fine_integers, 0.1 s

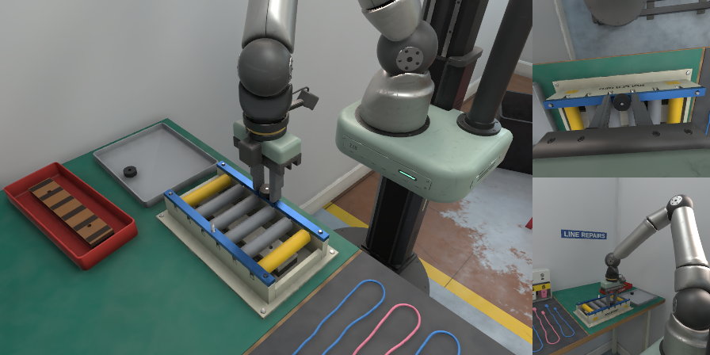R 430 3 73, 0 0 -100, -1 100 0, 32. Base. Camera 786 392 539, -52 -57 -64, -73 68 -1
42974,267,7330,128,-31385,33,3197,0,0,0

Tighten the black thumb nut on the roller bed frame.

43041,340,7330,265,-31384,33,0,1,17,0
